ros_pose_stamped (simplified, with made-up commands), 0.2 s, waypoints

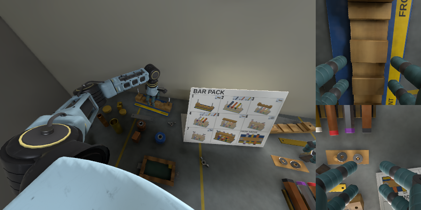R 483 -410 180, 0 0 -100, -29 96 0, 29, tips 19 -22 131, 19 23 131, -19 23 131, -19 -22 131. L 534 301 47, 0 0 -100, -99 -12 0, 57, tips 19 37 131, 19 -36 131, -19 -36 131, -19 36 131. Base. Head 29 50. Camera 122 37 579, 56 31 -76, 48 -88 0
right_pose: {position: {x: 0.4827, y: -0.4102, z: 0.1801}, orientation: {x: 0.148, y: -0.989, z: 0.000, w: 0.000}}
right_gripper: {position: 0.0286}
right_thumb: {thumb_x: 0.0186, thumb_y: -0.0222, thumb_z: 0.1313}
right_index: {index_x: 0.0186, index_y: 0.0226, index_z: 0.1314}
right_middle: {middle_x: -0.0186, middle_y: 0.0226, middle_z: 0.1314}
right_ring: {ring_x: -0.0186, ring_y: -0.0224, ring_z: 0.1307}
left_pose: {position: {x: 0.5345, y: 0.3008, z: 0.0473}, orientation: {x: 0.747, y: -0.664, z: 0.000, w: 0.002}}
left_gripper: {position: 0.0567}
left_thumb: {thumb_x: 0.0186, thumb_y: 0.0367, thumb_z: 0.1310}
left_index: {index_x: 0.0186, index_y: -0.0362, index_z: 0.1311}
left_middle: {middle_x: -0.0186, middle_y: -0.0362, middle_z: 0.1311}
left_ring: {ring_x: -0.0186, ring_y: 0.0362, ring_z: 0.1311}
base: {forward: 0.0000, left: 0.0000, turn_left: 0.000}
head: {pan: 0.504, tilt: 0.867}

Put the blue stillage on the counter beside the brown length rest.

right_pose: {position: {x: 0.4827, y: -0.4103, z: 0.1800}, orientation: {x: 0.148, y: -0.989, z: 0.000, w: 0.000}}
right_gripper: {position: 0.0283}
right_thumb: {thumb_x: 0.0186, thumb_y: -0.0221, thumb_z: 0.1313}
right_index: {index_x: 0.0186, index_y: 0.0222, index_z: 0.1306}
right_middle: {middle_x: -0.0186, middle_y: 0.0222, middle_z: 0.1306}
right_ring: {ring_x: -0.0186, ring_y: -0.0225, ring_z: 0.1306}
left_pose: {position: {x: 0.5341, y: 0.3010, z: 0.0295}, orientation: {x: 0.747, y: -0.665, z: 0.001, w: 0.002}}
left_gripper: {position: 0.0570}
left_thumb: {thumb_x: 0.0186, thumb_y: 0.0369, thumb_z: 0.1310}
left_index: {index_x: 0.0186, index_y: -0.0370, index_z: 0.1312}
left_middle: {middle_x: -0.0186, middle_y: -0.0370, middle_z: 0.1312}
left_ring: {ring_x: -0.0186, ring_y: 0.0370, ring_z: 0.1312}
